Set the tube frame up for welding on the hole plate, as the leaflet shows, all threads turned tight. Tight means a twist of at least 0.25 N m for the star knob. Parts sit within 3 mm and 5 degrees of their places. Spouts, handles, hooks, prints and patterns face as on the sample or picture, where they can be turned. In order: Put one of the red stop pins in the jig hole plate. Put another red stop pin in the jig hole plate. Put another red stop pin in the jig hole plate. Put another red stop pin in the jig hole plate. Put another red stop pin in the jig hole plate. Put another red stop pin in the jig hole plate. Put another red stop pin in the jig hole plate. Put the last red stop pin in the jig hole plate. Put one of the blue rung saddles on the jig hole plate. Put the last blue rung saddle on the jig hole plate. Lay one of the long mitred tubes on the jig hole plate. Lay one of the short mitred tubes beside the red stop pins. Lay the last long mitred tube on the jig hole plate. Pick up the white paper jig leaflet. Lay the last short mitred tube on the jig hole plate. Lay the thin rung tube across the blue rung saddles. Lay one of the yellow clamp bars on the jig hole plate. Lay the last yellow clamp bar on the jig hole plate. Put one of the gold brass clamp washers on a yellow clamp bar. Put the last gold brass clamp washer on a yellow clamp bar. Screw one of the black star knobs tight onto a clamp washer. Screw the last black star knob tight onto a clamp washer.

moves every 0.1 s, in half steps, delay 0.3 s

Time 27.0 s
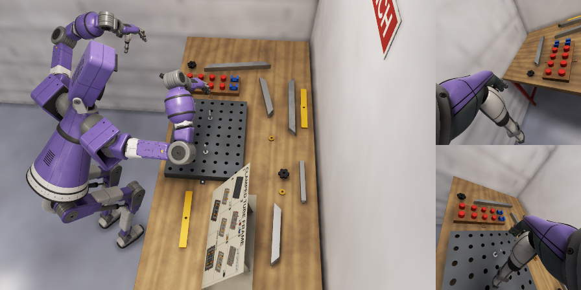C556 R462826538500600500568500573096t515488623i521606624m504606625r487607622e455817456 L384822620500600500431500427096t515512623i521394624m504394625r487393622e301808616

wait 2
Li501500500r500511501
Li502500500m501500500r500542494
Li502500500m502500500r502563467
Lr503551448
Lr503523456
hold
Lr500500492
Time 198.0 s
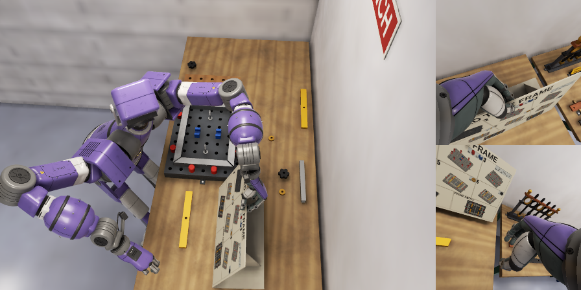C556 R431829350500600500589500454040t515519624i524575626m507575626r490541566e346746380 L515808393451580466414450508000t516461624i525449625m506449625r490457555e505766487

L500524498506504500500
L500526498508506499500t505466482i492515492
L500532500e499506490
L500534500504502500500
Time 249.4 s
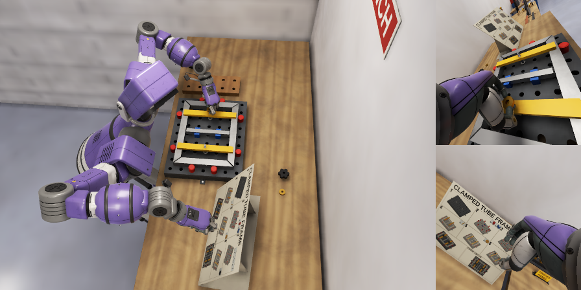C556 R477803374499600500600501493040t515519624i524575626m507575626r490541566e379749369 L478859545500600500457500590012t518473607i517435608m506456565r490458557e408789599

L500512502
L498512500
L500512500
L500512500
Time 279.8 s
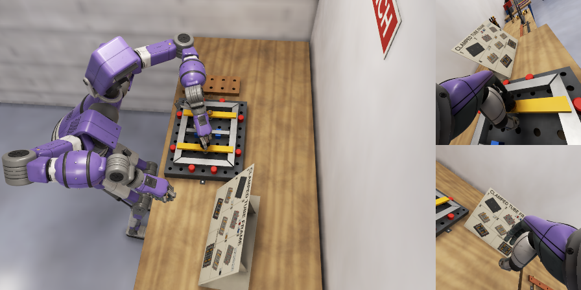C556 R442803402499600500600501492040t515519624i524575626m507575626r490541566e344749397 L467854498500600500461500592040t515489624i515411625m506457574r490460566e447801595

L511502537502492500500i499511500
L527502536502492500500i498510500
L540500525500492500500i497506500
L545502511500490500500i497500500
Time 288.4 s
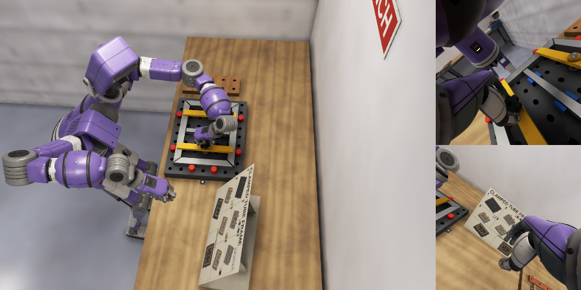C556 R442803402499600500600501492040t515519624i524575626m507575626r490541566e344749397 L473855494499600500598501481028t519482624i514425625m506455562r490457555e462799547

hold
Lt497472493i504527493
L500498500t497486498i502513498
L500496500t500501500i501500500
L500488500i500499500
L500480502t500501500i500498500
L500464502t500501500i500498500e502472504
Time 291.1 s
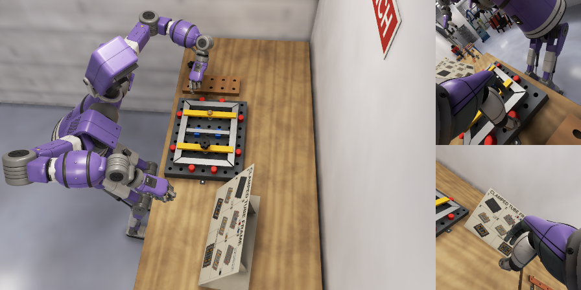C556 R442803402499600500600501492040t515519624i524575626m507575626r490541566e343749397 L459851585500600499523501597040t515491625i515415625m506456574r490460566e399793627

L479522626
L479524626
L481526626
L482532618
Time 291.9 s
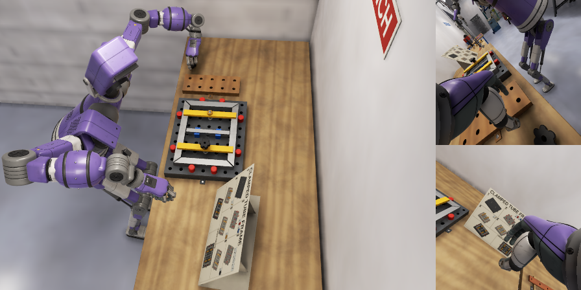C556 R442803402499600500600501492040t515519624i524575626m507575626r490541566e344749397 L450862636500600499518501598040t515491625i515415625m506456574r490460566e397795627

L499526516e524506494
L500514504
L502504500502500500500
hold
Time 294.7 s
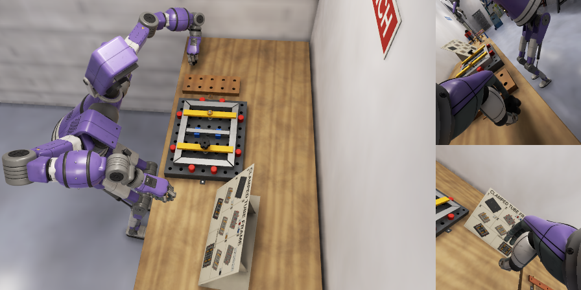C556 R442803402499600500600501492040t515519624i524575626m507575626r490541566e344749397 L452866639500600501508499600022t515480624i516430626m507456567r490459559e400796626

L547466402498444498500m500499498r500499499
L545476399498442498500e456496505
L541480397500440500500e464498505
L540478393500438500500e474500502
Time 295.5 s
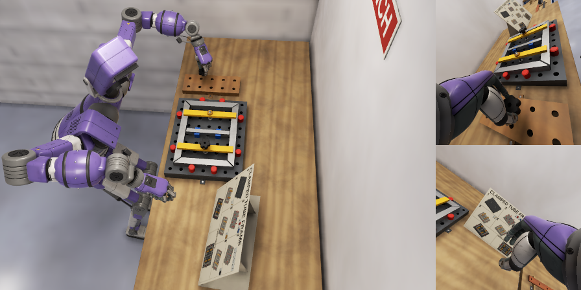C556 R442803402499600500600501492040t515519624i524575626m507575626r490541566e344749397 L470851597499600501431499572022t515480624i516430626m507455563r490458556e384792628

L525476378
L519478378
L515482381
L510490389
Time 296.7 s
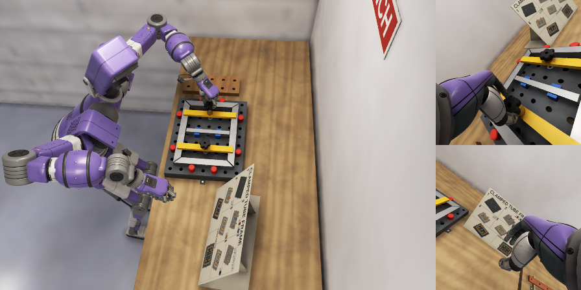C556 R442803402499600500600501492040t515519624i524575626m507575626r490541566e344749397 L478849545500600500418500557022t515480624i516430626m507455563r490458556e416796621

hold
L502502502
L502504502
L502506502
L500508502
L500510500t502485497i501515496r500499499
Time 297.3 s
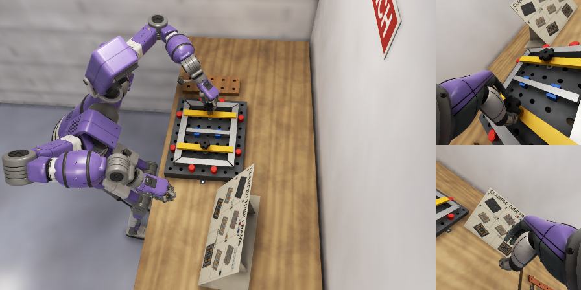C556 R442803402499600500600501492040t515519624i524575626m507575626r490541566e344749397 L478850544500600500418500557022t515480624i516430626m507455563r490458556e416796621

L500512500
L500514500
L500512500
L500508500
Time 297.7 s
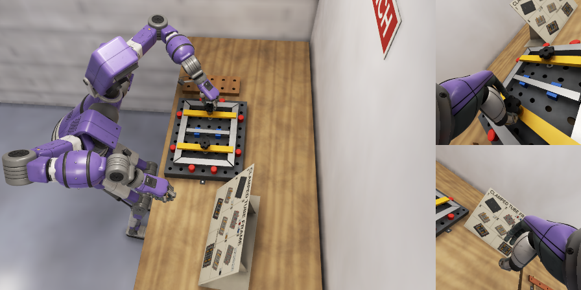C556 R442803402499600500600501492040t515519624i524575626m507575626r490541566e344749397 L478851545500600500418500557022t516480624i515430625m507455563r490457556e416797621

hold
hold
L500500500
hold
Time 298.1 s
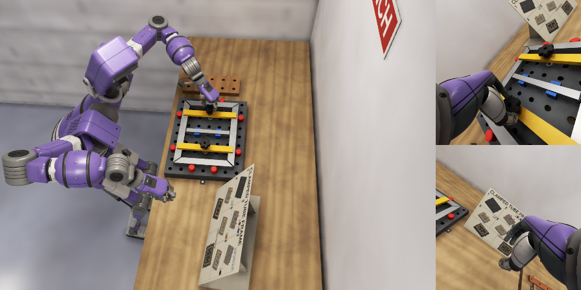C556 R442803402499600500600501492040t515519624i524575626m507575626r490541566e344749397 L478853544500600500418500557022t516480624i514431625m507455563r490457555e417797621

Lt500485497
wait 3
L500502502500522500500
L500502502500546500500
L500502502502566502500t499485497
L500502502502580502500
L500500502500582500500
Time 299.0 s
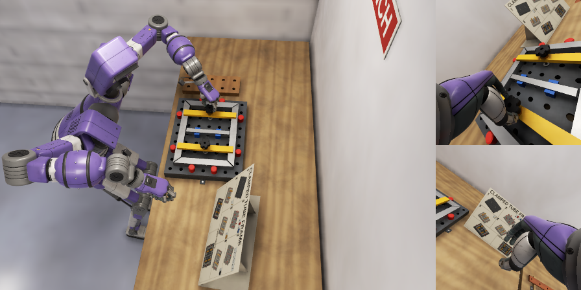C556 R442803402499600500600501492040t515519624i524575626m507575626r490541566e344749397 L478853544500600500428500569022t517480624i514430625m507455563r490457555e416797621

L502500502498576500500
L502500502498550500500t497486497
L502500502500524500500
hold
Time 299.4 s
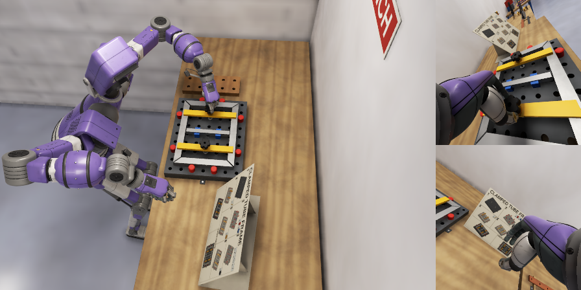C556 R442803402499600500600501492040t515519624i524575626m507575626r490541566e344749397 L478853544500600500473500596022t517479624i514430625m507455563r490457555e421798619

hold
L501500508t498489498i503513497
L497500516t499495499i501506499
L497502520t500501500i500501500
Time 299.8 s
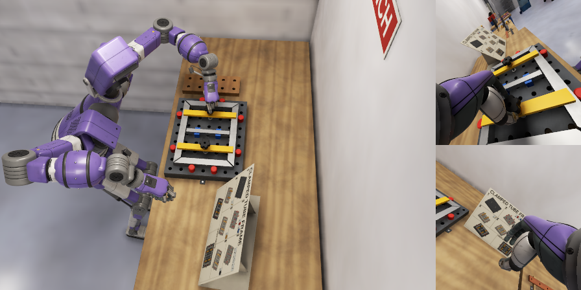C556 R442803402499600500600501492040t515519624i524575626m507575626r490541566e344749397 L478853544500600500484500599022t516479624i514430625m507455563r490457555e423799618

L494502523t500503500i499501500
L481502521502496500500t501505500i500503499
L469502520502494500500t500505500i500505499
L464504525502492500500t500506500i501507499m500500501r500500501
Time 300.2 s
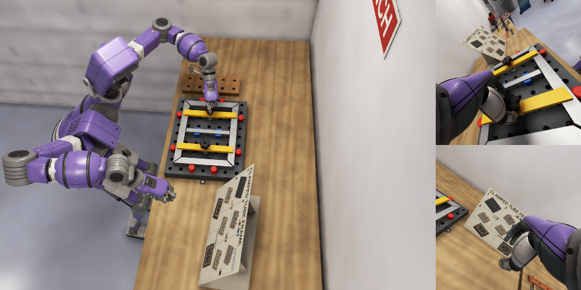C556 R442803401499600500600501492040t515519624i524575626m507575626r490541566e344749397 L477853546500600500484500599025t516479624i514421626m507455563r490457555e421798619

L470502532502492500500t499509501i502505500m500501505r500502505
L485502541502492502500t499506501i502507500m500500506r500501505
L501502544500492502500t499503500i501510500m500500506r500501505
L519502539500492500500i500511500m500500506r500501505
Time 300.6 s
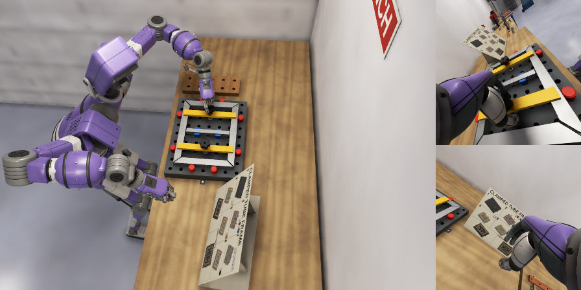C556 R442803401499600500600501492040t515519624i524575626m507575626r490541566e344749397 L471853550501600500480500598037t516486624i514411625m507456565r490457557e413797622

L535502534502490498500i498511499m500501505r500501505
L541502517502490500500i497504499r500501504
L542500501500490500500i498499500
L535500483500490500500i497496500e529500488
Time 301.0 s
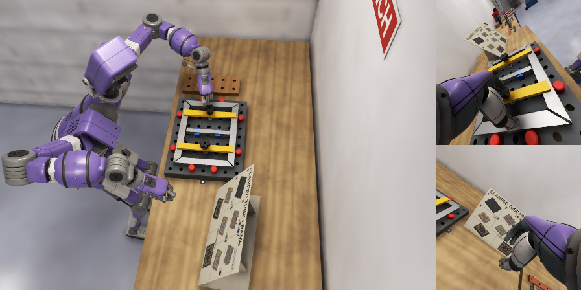C556 R442803402499600500600501492040t515519624i524575626m507575626r490541566e344749397 L474853558500600500475500597033t515489624i517425625m507456573r490459565e410797624

L526500472502490500500i498493500e529498488
L513502463502492500500i498491500e523498490
L499502460500494500500i499489501
L481502459500494500500i500488501
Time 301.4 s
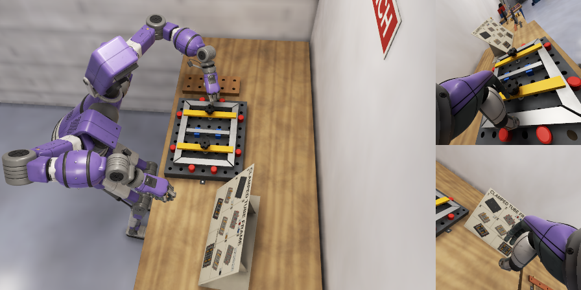C556 R442803402499600500600501492040t515519624i524575626m507575626r490541566e344749397 L480853556500600500469500595032t515489624i515427624m507457574r490459566e415797621

L467502466500494500500i501492501
L458500479500494500500
L457500493500494500500i502500500
L461502509500494500500i502503500
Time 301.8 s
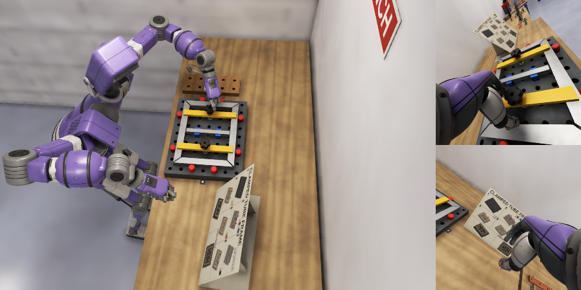C556 R442803402499600500600501492040t515519624i524575626m507575626r490541566e344749397 L478853549500600500465500594038t515489624i513414625m507457574r490459566e417797621

L465502521500494502500i502505500
L478500532500494502500i502508500
L493500539500492500500i501511500
L511500541500492500500i499512500
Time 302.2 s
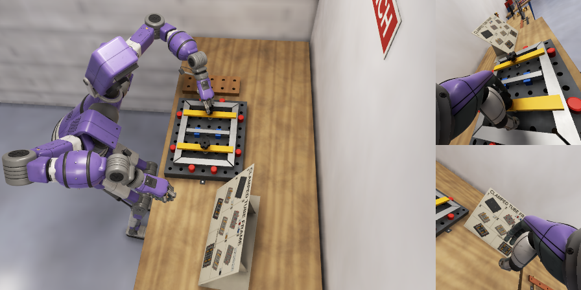C556 R442803402499600500600501492040t515519624i524575626m507575626r490541566e344749397 L470853549500600500460500592041t515489624i515409625m507457574r490459566e410796624

L527500538502490500500i498512500
L540500525502490500500i497507500
L543502511500490500500i497500500
L539502491500492500500i497496500
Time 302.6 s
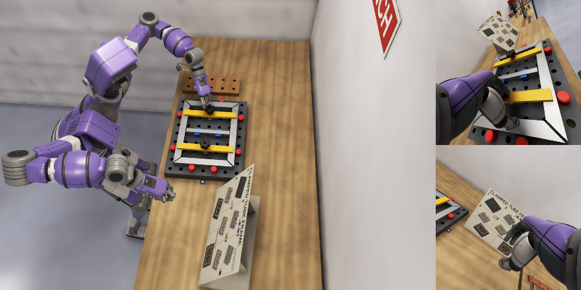C556 R441803402499600500600500492040t515519624i524575626m507575626r490541566e343749397 L471853557500600500456499590033t515489624i518424625m507457574r490459566e405795625

L533502480500492498500i496493501
L522502466502492498500i497490501
L509500459500492500500i498488501
L491500457500494502500i499489500
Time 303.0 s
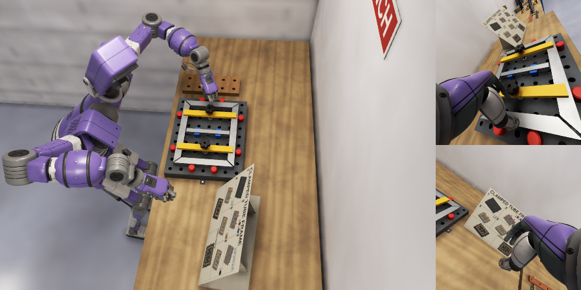C556 R442803402499600500600501492040t515519624i524575626m507575626r490541566e344749397 L477854556500600500452500587031t515489624i515428625m507457574r490459566e410796624

L475500460500494500500i500492499
L466500472500494500500i501497500
L461500485500494500500i502500500
L460502501500494500500i503503500
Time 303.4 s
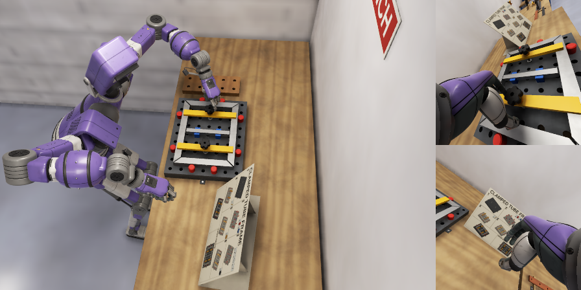C556 R442803402499600500600501492040t515519624i524575626m507575626r490541566e344749397 L477854549500600501447499585038t515489624i512414625m507457574r490459566e414797622

L463502513500494500500i503506500
L472500528500494500500i502508500
L485500537500492500500i501511501
L503500542500492500500i499513501
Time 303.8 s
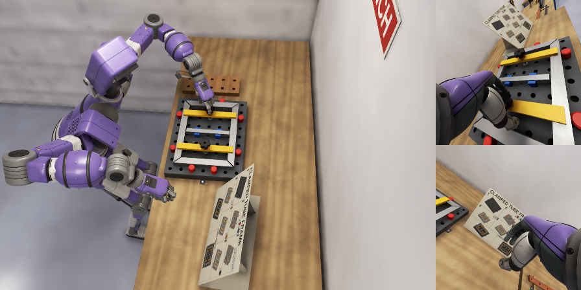C556 R442803402499600500600501492040t515519624i524575626m507575626r490541566e344749397 L469854548500600500443500582041t515489624i515409625m507457574r490459566e409796624

L519502543502490500500i498513500
L536502533502490500500i497508499
L541502519500490500500i498501500
L542500501500492500500i497496500
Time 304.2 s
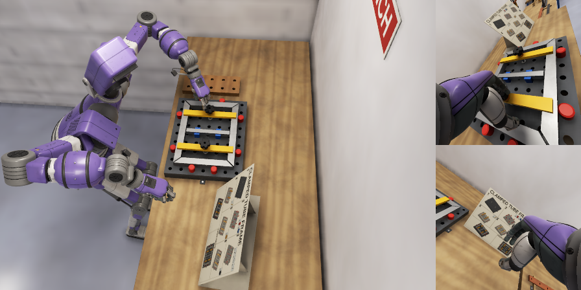C556 R441803402500600500600500492040t515519624i524575626m507575626r490541566e343749397 L467854554500600500440500580034t515489624i518423626m507457574r490459566e402795626

L537500487500492500500i496492501
L528502472500492500500i496490501
L517502463500492500500i497488501e537500487
L501502456500494500500i499487500
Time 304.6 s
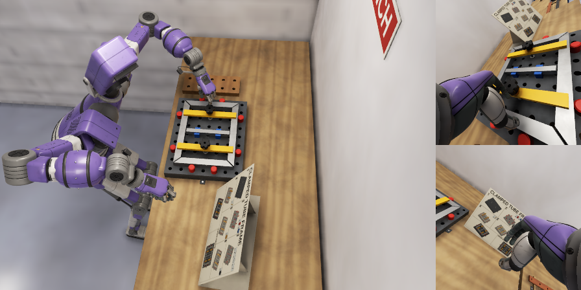C556 R442803402499600500600501492040t515519624i524575626m507575626r490541566e344749397 L476854556499600500434500576031t515489624i514428625m507457574r490459566e407796625

L485500455500494500500i500491499
L471500464500494500500i501496499
L464498477500494500500i502499500
L462500495500494500500i503503501
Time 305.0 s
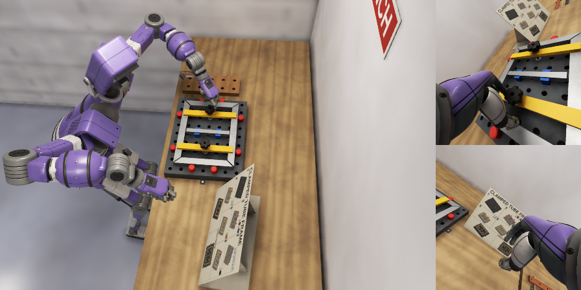C556 R442803402499600500600501492040t515519624i524575626m507575626r490541566e344749397 L475854548500600500430500572039t515489624i512412625m507457574r490459566e412796623

L462500507500494500500i503505501
L469500520500494500500i502508501
L480502532500494500500i501511500
L495502540502492500500i499513500
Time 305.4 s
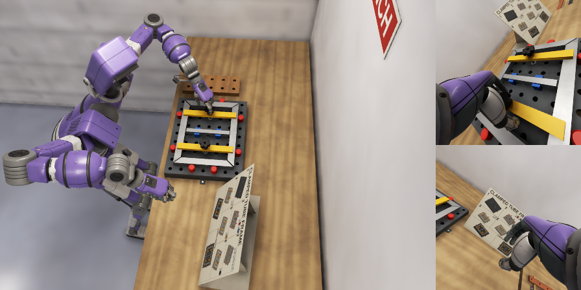C556 R442803402499600500600501492040t515519624i524575626m507575626r490541566e344749397 L469854546500600500428500569041t515489624i515408625m507457574r490459566e409796624

L511502545502490500500i497514500
L529500542502490500500i495510500
L538502529500490500500i496501500
L541502509500492500500i497497500
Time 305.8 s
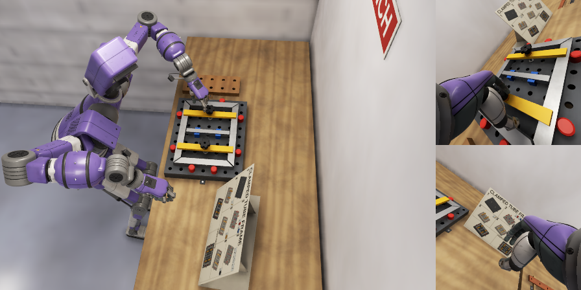C556 R441803402499600500600501492040t515519624i524575626m507575626r490541566e343749397 L466854552500600500425500566034t515489624i519422625m507457574r490459566e402795626

L540500493500492500500i498494500
L532500478500492500500i498492500
L524500466500492500500i499490500
L507502457500494500500i500489500
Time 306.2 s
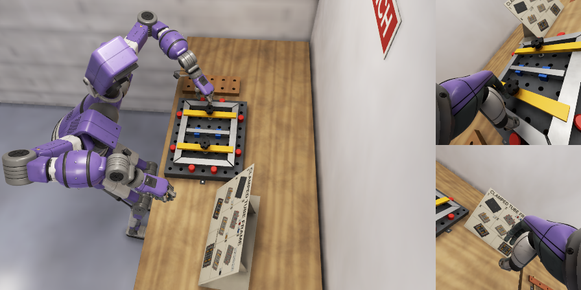C556 R442803402499600500600501492040t515519624i524575626m507575626r490541566e344749397 L473854555499600500421499562032t515489624i515427625m507457574r490459566e405795625

L497500454500494500500i501492500
L501500464i502496500
L512500475
L513502487i501501501
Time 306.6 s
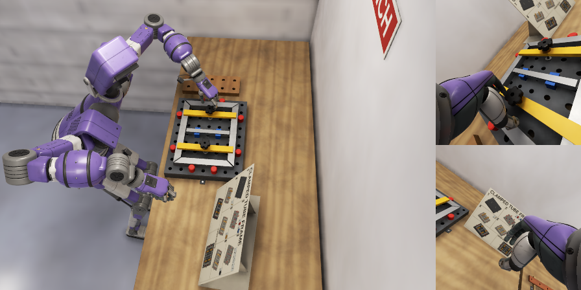C556 R442803402499600500600501492040t515519624i524575626m507575626r490541566e344749397 L476854547500600500418500557038t515489624i513415625m507457574r490459566e412797623

Li500503500
Li500504500
hold
Lt500498500i500503500
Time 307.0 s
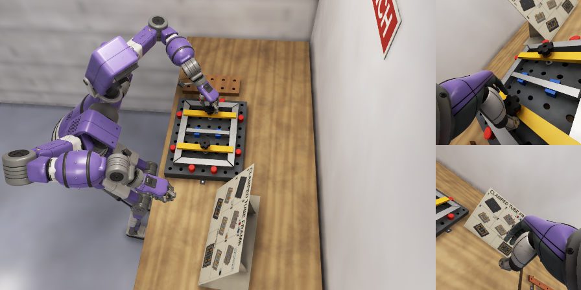C556 R442803402499600500600501492040t515519624i524575626m507575626r490541566e344749397 L478854545499600500418499557038t515489624i515416625m507457574r490459566e416798621

Lt500496500i500505500
Lt500496500i500505500
Lt500496500i500505500
Lt500496500i500505500
Li501500500
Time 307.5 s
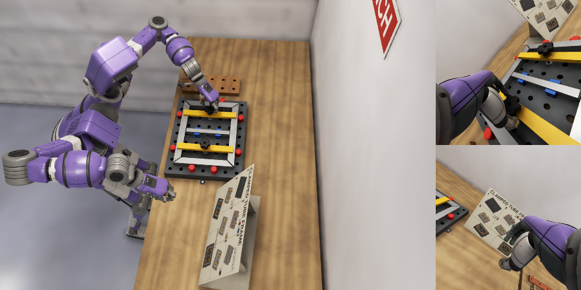C556 R442803402499600500600501492040t515519624i524575626m507575626r490541566e344749397 L478854545499600500418499557032t515486624i515421625m507457574r490459566e416798621

Lt501500500i500501500
Lt501490499i501511499m500500499r500500499
Lt501479496i502522496m500500497r500500497
Lt502472493i504529492
L500500500500502500500m500500497r500500497
L500500500500516500500t502471493i504529492m500500497r500500497
L500500500500534500500m500500497
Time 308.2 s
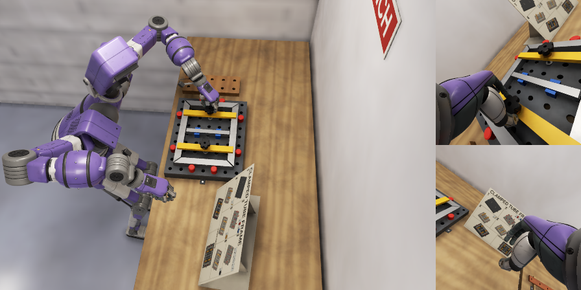C556 R442803402499600500600501492040t515519624i524575626m507575626r490541566e344749397 L478854545500600500418500557026t515482624i515425625m507457572r490459564e416798621

L500500500500556500500t502471492m500500497r500500497
L500500500500570500500m500500497e512492495
L500500502500580500500m500500497r500499497
L500500500500580500500t502475494i504526493m500500497r500499497
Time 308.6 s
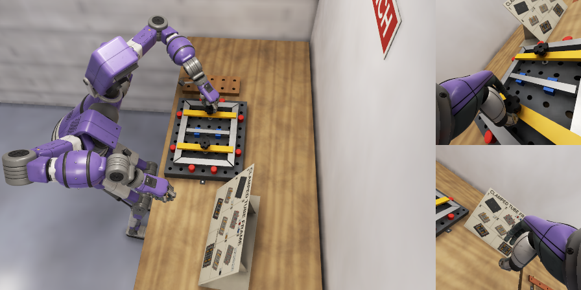C556 R442803402499600500600501492040t515519624i524575626m507575626r490541566e344749397 L478854545500600501432499573026t515481624i515425625m507457568r490459560e416798621

L498500500500582500500t501480495i503523494
L498500500500580500500t502478495i503525494m500499498r500499498
L498500500500580500500t501486498i502517497
L498500500500580500500t501485497i503518496m500499499r499499499e555506462
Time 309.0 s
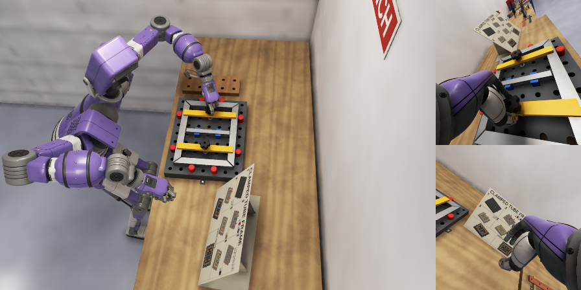C556 R442803402499600500600501492040t515519624i524575626m507575626r490541566e344749397 L478854545500600500474499597025t515481624i515424625m507456564r490458557e422798618

L498500500500582500500t501482496i503521495
L498500502502580500500t500479495i503524494
L498500502502580500500t500476494i504527493
L496500502502578500500t499473493i505529492e551500450
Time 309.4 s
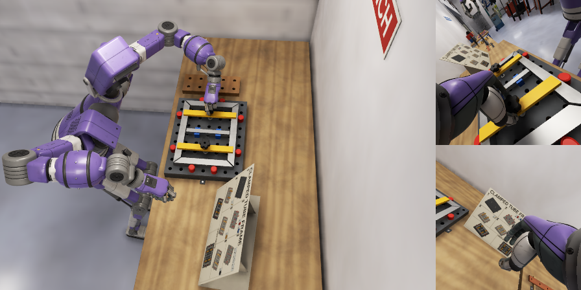C556 R442803402499600500600501492040t515519624i524575626m507575626r490541566e344749397 L478854545500600500535500594027t516481624i514424625m507455563r489457555e432800611

L496500504502560500500t497472492i505531491
L498500502500492500500i505530491
L498500502500468500500t494472492
hold
